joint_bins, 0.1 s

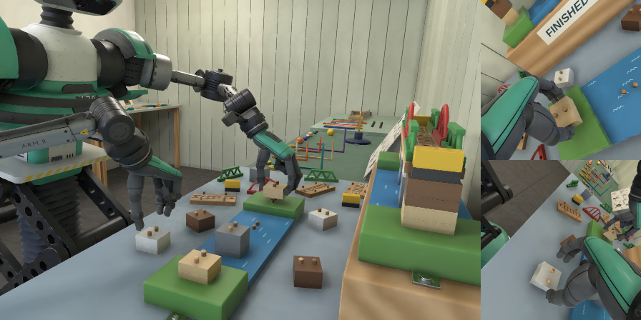R joints 45 55 -48 125 85 -70 -36, 370 -89 67, 1 0 -100, -1 100 0, 59, tips 15 10 124, 24 84 126, 6 84 125, -10 40 66, -21 39 60. L joints 80 58 -84 116 43 -68 66, 530 180 72, 1 1 -100, -100 0 -1, 45, tips 16 -16 124, 24 -76 125, 6 -76 125, -10 -43 56, -22 -41 51. Torso joints 216. Base. Camera 770 -601 331, -38 89 -23, 92 40 2

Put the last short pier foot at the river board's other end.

128 128 128 128 128 128 128 156 128 128 128 128 128 128 128 128 128 128 128 128 128 128 128 127 128 128 128 127 128 129 82 128 128 128 128 128 128 128 128 128 128 128 128 128 128 128 128 128 128 128
